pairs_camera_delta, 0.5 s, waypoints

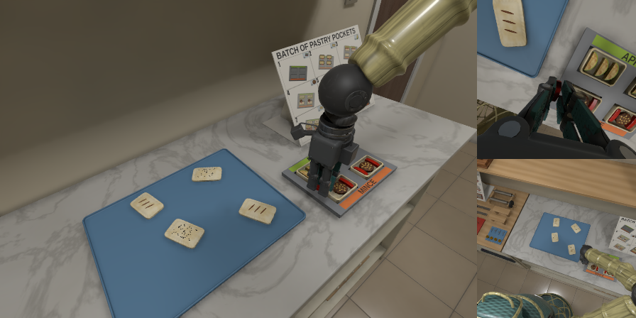R 192 57 574, 4 76 65, 70 -49 52, 13. Base. Camera 499, -6 -76 -65

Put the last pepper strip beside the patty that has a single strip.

position x=+41 y=-3 z=+18 rotation rx=+0.8 ry=+6.5 rz=+5.2 grip=-2 | base forward=+0 left=+0 turn_left=+0.0
